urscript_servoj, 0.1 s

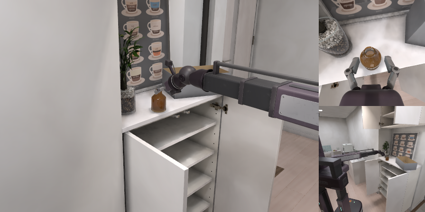R joints 48 91 133 -10 -33 12, 618 -655 95, 49 -68 -54, -81 -58 0, 57. Torso joints 826. Camera 634 598 483, 0 -94 -34, -100 0 1
servoj([0.8341, 0.091, 0.133, -0.1800, -0.5828, 0.2115])
rq_move(48)
set_torso([0.826])

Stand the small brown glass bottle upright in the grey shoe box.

servoj([0.8287, 0.101, 0.143, -0.1855, -0.5826, 0.2195])
